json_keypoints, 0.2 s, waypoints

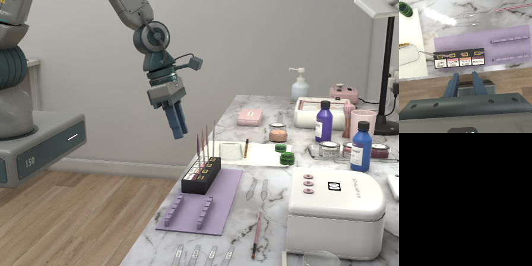R 487 67 131, 28 1 -96, -1 -100 -1, 28. Base. Camera 783 -959 440, -23 93 -28, 97 23 -1
{"arm": {"points": [453.2, 66.6, 246.4, 487.7, 91.6, 131.6, 487.0, 43.2, 131.1]}, "base": [0.0, 0.0, 0.000]}

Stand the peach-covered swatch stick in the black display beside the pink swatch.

{"arm": {"points": [428.3, 68.7, 272.6, 478.7, 93.3, 163.6, 478.1, 42.8, 163.7]}}
